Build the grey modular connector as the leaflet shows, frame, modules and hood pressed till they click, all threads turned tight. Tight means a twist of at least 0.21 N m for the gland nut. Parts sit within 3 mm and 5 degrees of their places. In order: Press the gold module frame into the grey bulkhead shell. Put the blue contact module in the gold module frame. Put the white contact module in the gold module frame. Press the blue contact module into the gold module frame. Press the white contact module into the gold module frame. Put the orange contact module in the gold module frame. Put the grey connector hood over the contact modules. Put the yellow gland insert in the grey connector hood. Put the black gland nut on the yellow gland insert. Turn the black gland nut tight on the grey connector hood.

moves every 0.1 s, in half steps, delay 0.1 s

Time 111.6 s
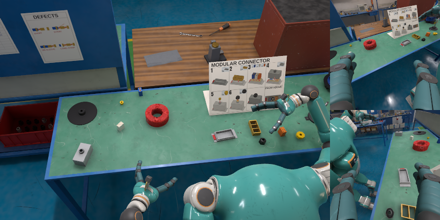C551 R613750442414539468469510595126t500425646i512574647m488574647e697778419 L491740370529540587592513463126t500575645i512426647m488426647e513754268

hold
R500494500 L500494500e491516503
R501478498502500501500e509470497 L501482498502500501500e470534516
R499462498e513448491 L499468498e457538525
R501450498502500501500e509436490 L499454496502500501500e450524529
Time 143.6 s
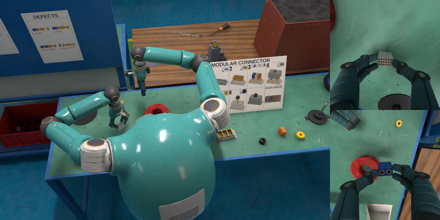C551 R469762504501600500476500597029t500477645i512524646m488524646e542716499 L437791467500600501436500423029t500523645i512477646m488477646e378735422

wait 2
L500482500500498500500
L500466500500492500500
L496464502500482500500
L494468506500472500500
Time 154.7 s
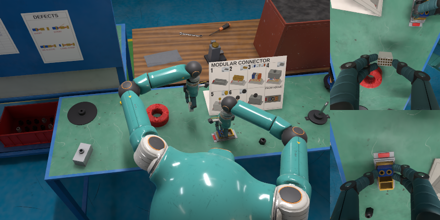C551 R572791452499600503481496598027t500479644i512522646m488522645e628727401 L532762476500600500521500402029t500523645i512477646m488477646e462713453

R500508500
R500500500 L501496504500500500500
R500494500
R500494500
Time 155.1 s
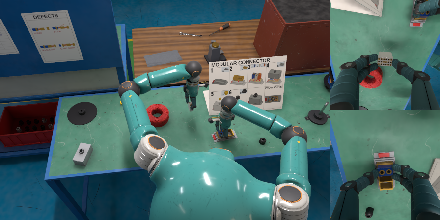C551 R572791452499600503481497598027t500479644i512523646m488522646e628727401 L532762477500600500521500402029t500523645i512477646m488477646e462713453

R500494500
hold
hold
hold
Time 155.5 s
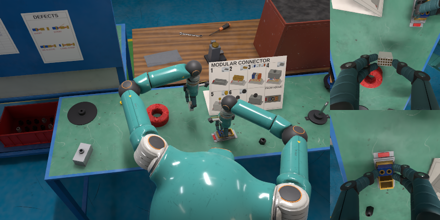C551 R572790452500600503481497598026t500479644i512523646m488523646e628727401 L532762477500600500521500402029t500523645i512477646m488477646e462713453

hold
R500502500t500533483m500473488
R500506500t500525488i500479492m500479492
Rt500509497i500492498m500493498
Rt500499500i500501500m500501500
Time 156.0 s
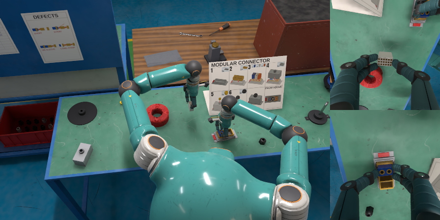C551 R572790452500600503481497598027t500479644i512523646m488523646e628727401 L532762477500600500521500402029t500523645i512477646m488477646e462713453

R500502500t500498500i500502500m500502500
Rt500498500i500503500m500503500
Rt500498500i500503500m500503500
hold
hold
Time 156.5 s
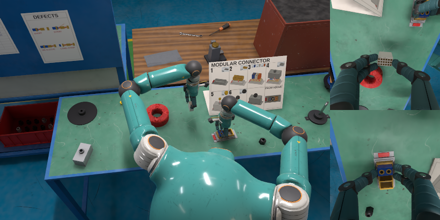C551 R572790452500600503481497598035t500475644i512526646m488526646e628727401 L532762477500600500521500402029t500523645i512477646m488477646e462713453

Rt500499500i500501500
Rt500498501i500501500m500501500
Rt500497501
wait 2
R500480500t500493500i500506500m500506500
R502458500t500495500i500504500m500504500 L500496500
R521444501t500494500i500506500m500506500 L505478497
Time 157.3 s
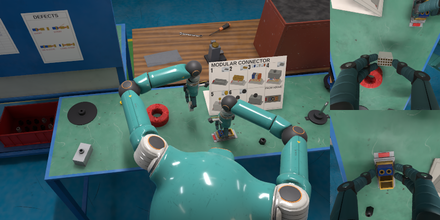C551 R572789452500600503480497598042t500470645i512529646m488529646e628727401 L532762477500600500521500402029t500523645i512477646m488477646e462713453

R542442503 L516464490
R568454503498498499500 L544468475
R587472504 L569484463
R600486506498498500500 L587504457
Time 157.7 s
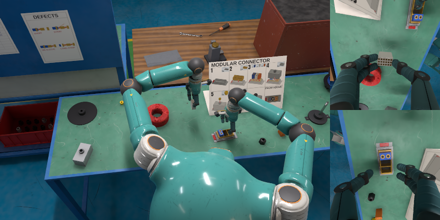C551 R580777452500600502480498598052t500465645i512534646m488534646e635720399 L536756474500600500521500402029t500523645i512477646m488477646e465711454

R602492507e556486466 L590520454
R600498506 L588530455500498500500
R600500506 L586536455
R600502506500498498500 L586542455
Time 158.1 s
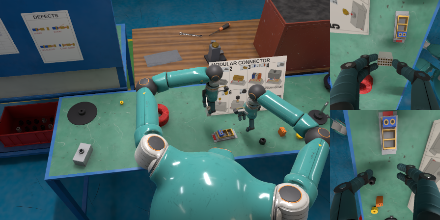C551 R602775453500600502479498598053t500464645i512535646m488535646e646718392 L555759465500600500521500402029t500523645i512477646m488477646e482714457

R598504506 L580548457
R598508506500498500500 L568550464
R600510507 L555552473500498498500
R600510507 L537550481
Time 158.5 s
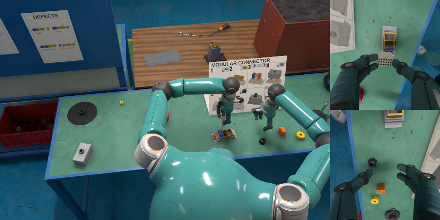C551 R624776454500600501478499597053t500464645i512535646m488535646e654718385 L572769456500600500521500402029t500523645i512477646m488477646e498719456

R596514506498498499500 L518540490
R585518505 L505526497500500500500
R571522504 L502512500
R554524504
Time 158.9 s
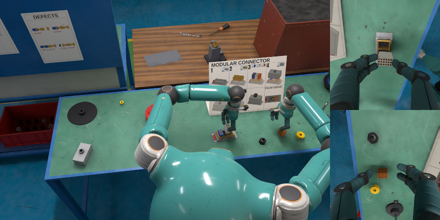C551 R645779455500600500476500597053t500464645i512535646m488535646e657719382 L578778453500600500522500402029t500523645i512477646m488477646e503724455

R535524502e500504500
R517518502
R504508501 L498500500
R498504500
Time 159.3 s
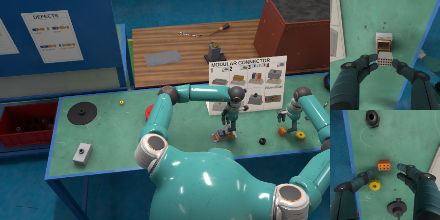C551 R653784456500600500477500597053t500464645i512535646m488535646e657720382 L578779453500600500522500402029t500523645i512477646m488477646e503724455

hold
R500502500
hold
hold
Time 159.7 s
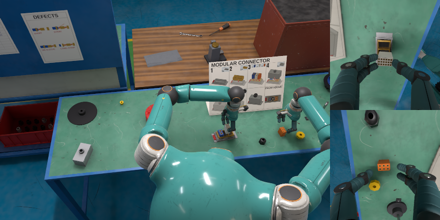C551 R653785456500600500477500597053t500464645i512535646m488535646e657720382 L578779453500600500522500402029t500523645i512477646m488477646e503724455

hold
L497504503502496501500
L495508505504494501500
L495518505
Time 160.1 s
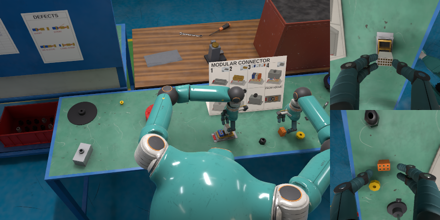C551 R653785456500600500477500597053t500464645i512535646m488535646e657720382 L577779454499600501524501403029t500523645i512477646m488477646e503724455

L499526502
L500524500
L500514500
L500510500
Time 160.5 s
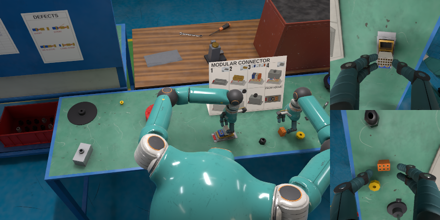C551 R653785456500600500477500597053t500464645i512535646m488535646e657720382 L577784454499600502525502403029t500523645i512477646m488477646e503726455

L500510500
L500510500
L500512500
L498512500
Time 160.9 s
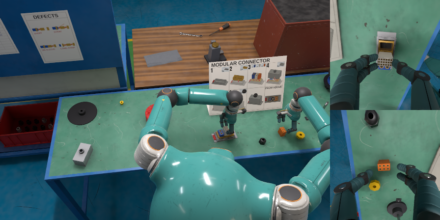C551 R653785456500600500477500597053t500464645i512535646m488535646e657720382 L577785454500600502524502403029t500523645i512477646m488478646e502727454

hold
hold
L500500500
Lt500487496i500511497m500511497
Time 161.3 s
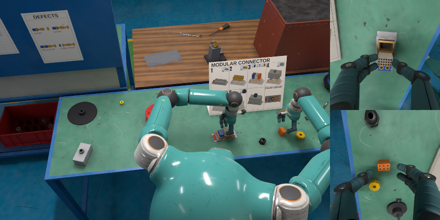C551 R653785456500600500477500597053t500464645i512535646m488535646e657720382 L577787454500600502524502403029t500523645i512477646m488477646e502728454

L500508500t500476491i500519493m500519493
L500514500t500467484i500527489m500526489
L500516500t500468484
L500516502t500469485
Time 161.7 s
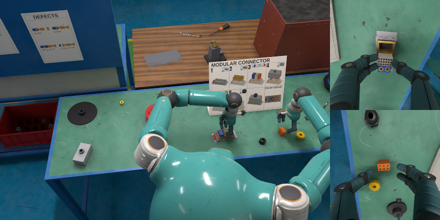C551 R653785456500600500477500597053t500464645i512535646m488535646e657720382 L577789454499600502524502403027t500522645i512478646m488479646e502729454

L500518502t500470486i500525490m500524491
L500520502t500471486m500523491
L500526500
L498530500
